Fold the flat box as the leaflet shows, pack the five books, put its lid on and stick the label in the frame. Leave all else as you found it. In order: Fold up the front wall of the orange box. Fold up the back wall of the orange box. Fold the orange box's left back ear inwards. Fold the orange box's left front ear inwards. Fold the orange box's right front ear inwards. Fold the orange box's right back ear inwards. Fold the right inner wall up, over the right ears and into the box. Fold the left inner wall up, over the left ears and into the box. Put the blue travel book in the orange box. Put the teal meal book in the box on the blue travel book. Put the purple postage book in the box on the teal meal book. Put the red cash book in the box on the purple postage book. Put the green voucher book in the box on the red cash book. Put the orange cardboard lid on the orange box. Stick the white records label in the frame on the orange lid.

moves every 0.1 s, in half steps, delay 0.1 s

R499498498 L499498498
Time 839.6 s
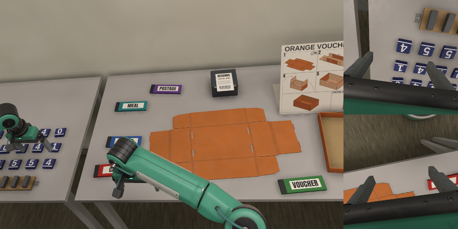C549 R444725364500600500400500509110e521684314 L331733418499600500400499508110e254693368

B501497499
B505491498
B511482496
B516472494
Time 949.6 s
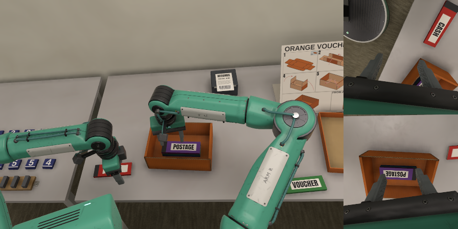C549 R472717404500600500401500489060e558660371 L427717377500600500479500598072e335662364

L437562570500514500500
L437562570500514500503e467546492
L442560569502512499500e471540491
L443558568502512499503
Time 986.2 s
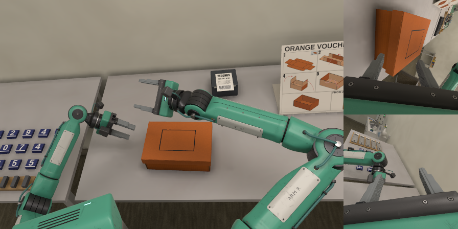C549 R450672424410509543529440575074e580672355 L429733430584553490553415494066e343741359

R506488518504508509500e496512508
R508488521504510509500e502574520
R514492529503512510500e498586524
R521488536505514514496e496576518
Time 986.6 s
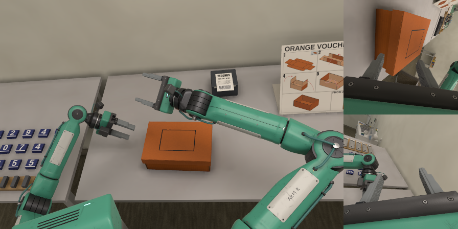C549 R453669430414501551540441570074e580680357 L429733430584553490553415494066e343741359

R532484541507518517500e495594516
R545482549510524520500e491612511 Le504500502
R554482554509526523500e484614512 Le498494501
R554480554511526522500e474610512
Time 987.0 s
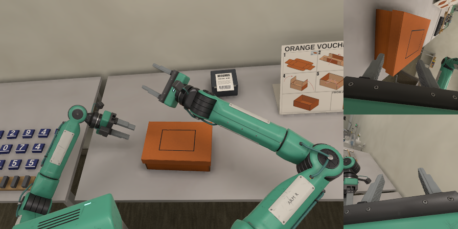C549 R460666439422488561556443560070e579695359 L429733430584553490553415494066e343741359

R557486558506528525496e468608511
R576514571482528540500e461620504
R595546584455528557496e439650497
R602576582436524569500e419656494
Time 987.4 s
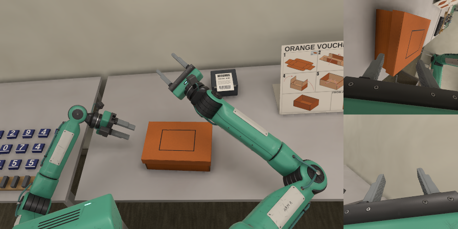C549 R476667454441476577579464550062e574718360 L429733430584553490553415494066e343741359

R597598573428522574495e420634489
R592606562429522579500e426606487
R591610550431526582496e426590487
R593614539435530584500e423582486
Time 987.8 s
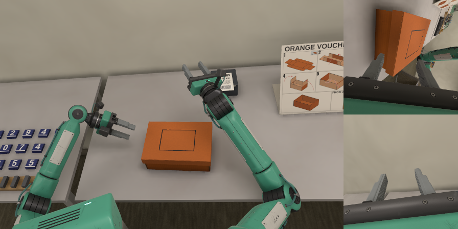C549 R500691470467496594584544531053e556750356 L429733430584553490553415494066e343740359

R594616531438536585496e420572489
R499498498500500500500
hold
hold
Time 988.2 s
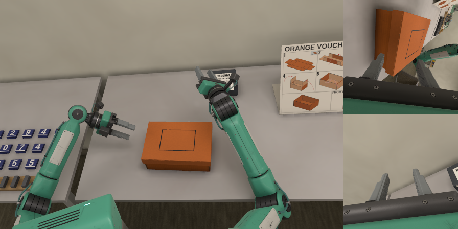C549 R506696472473502596579558521049e553754355 L429733430584553490553415494066e343740359

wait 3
R493496497
R489494498502496499500
R482492496503492500500
R475488493503488500500
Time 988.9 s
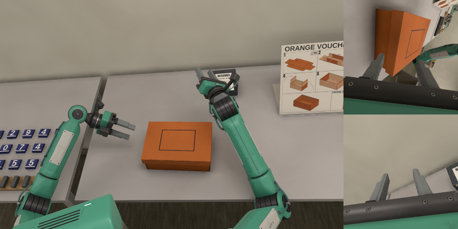C549 R505696472471502596579557523049e554754355 L429733430584553490553415494066e343740359

R467486489503486500500
R459484485504482502500
R453484482505478504500
R449480480506476505500e514482505
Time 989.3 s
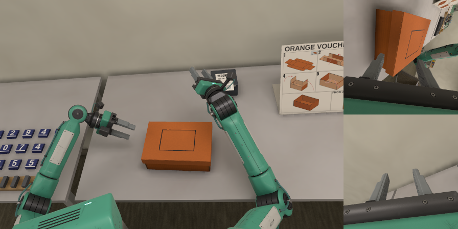C549 R499694470462500593576558531049e555752356 L429733430584553490553415494066e343740359

R446478477507474507500e516478505
R448476473507472510500e518478504
R449476470507472513500e518476504
R453472470508474514500e521474505
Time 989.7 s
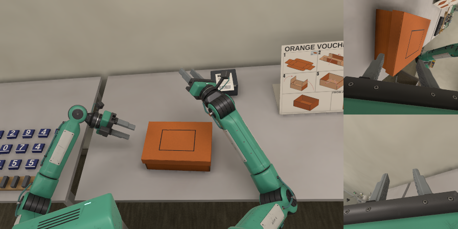C549 R488690466446493584565559547049e558748357 L429733430584553490553415494066e343740359

R458468469507474517500e522472506
R463468470504474519500e521472505
R473468473504478522500e522468504
R482468476502482526500e524468502
